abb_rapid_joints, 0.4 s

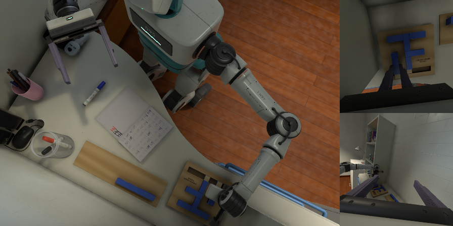R joints 67 21 -18 129 -106 75 16, 396 22 433, 39 92 -9, 92 -39 7, 128. L joints 97 88 -91 86 -90 95 15, 382 580 60, 0 0 -100, 30 -95 0, 21. Torso joints 211. Base. Camera 429 350 1104, -14 -12 -98, -69 72 1
T_ROB_R: MoveAbsJ [66.7,20.8,-17.8,129.0,-106.4,74.7,16.3], vmax, fine, tool0;
T_ROB_R: g_MoveTo 128.0;
T_ROB_L: MoveAbsJ [97.0,87.5,-91.4,85.7,-90.1,95.5,15.5], vmax, fine, tool0;
T_ROB_L: g_MoveTo 20.7;
Set_torso [211.3];
Set_base [0.0,0.0,0.0];

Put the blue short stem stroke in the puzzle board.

T_ROB_L: MoveAbsJ [96.4,87.6,-91.7,85.8,-90.1,94.6,15.6], vmax, fine, tool0;
T_ROB_L: g_MoveTo 0.0;
Set_base [-0.3,0.0,0.0];
